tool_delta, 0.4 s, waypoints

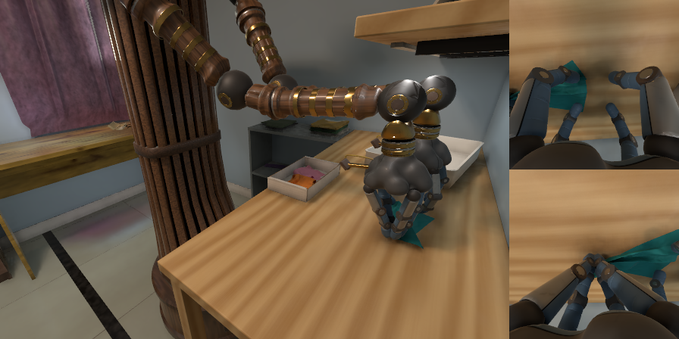R 305 350 443, 9 99 -9, 99 -8 6, 4, tips 0 -10 184, 9 0 183, -3 13 182, -9 1 183. L 426 352 578, 3 100 1, -3 -1 100, 79, tips 0 49 179, 49 0 178, 0 -49 179, -49 0 179. Base. Camera 1178, -1 40 92, 100 4 0

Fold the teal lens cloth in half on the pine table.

R500500500500500500496t500523489i473499486m503474484r528499485 L500499506499501500500t500500500i500500500m500500500r499500500 B500500500
